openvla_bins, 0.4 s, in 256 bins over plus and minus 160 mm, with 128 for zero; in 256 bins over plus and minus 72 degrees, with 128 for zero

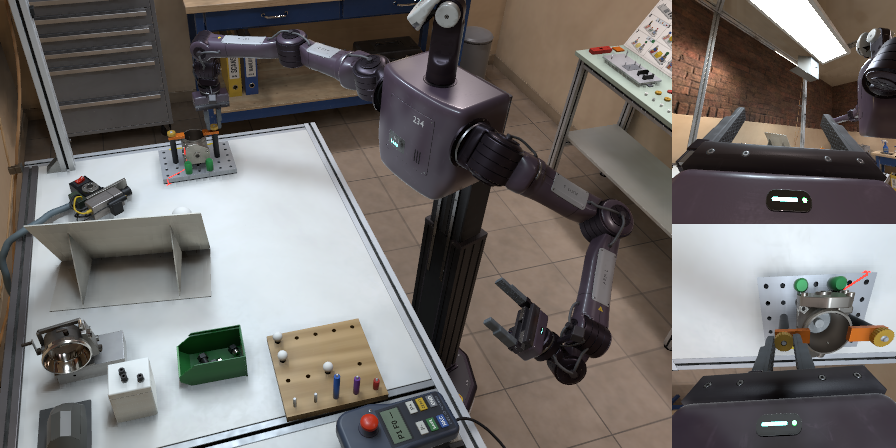R -409 -331 2099, -3 76 65, -94 20 -28, 25. L 333 164 1301, -75 -65 -15, 37 -60 71, 110. Base. Camera 1282, 3 -76 -65

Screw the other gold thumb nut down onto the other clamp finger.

128 129 128 128 138 136 82 128 128 128 128 128 128 255 128 128 128
